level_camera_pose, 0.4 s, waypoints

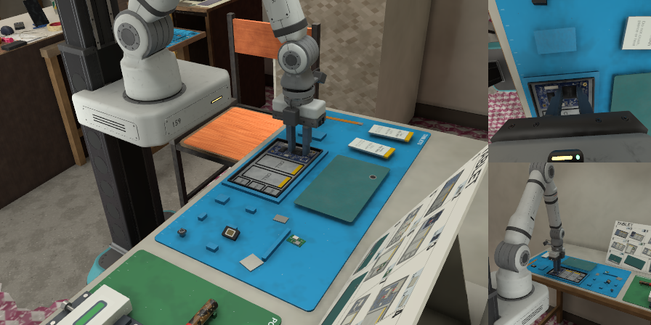R 95 550 934, 1 100 -1, 83 -1 -56, 27. Base. Camera 568, -3 53 85, 100 6 0
R524637483501600499583499444027 B500500500

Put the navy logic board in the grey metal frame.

R524638483501600499583499444041
